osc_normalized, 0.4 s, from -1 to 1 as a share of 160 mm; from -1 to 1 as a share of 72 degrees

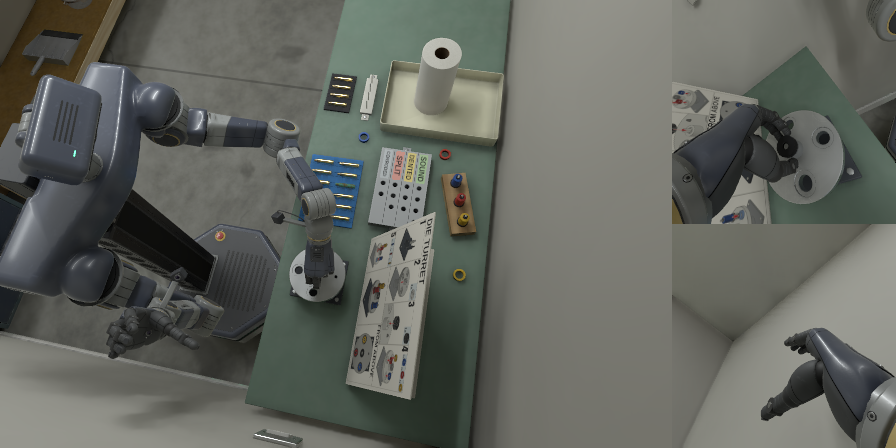R 350 -303 557, 82 -26 50, -52 -1 85, 96, tips 15 -12 123, 21 106 124, 4 106 125, -13 107 122, -28 104 102. L 501 -48 99, 0 1 -100, -11 99 1, 36, tips 16 -21 124, 24 -72 125, 6 -72 126, -10 -43 57, -22 -42 52. Base. Camera 680 -303 1271, -12 32 -94, 98 20 -6

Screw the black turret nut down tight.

[-0.001, 0.003, 0.001, 0.000, 0.000, 0.000, -1.00, 0.000, 0.000, 0.000, 0.000, 0.000, 0.000, 0.000, 0.000, 0.000, 0.000, 0.000, 0.000, 0.000, 0.000, 0.000, 0.000, 0.000, 0.000, 0.000, -0.005, 0.637, 0.20, -0.001, 0.006, 0.000, 0.000, -0.006, 0.000, 0.000, 0.000, 0.000, 0.001, 0.009, 0.030, 0.003, 0.013, 0.034, 0.000, 0.000, 0.000]
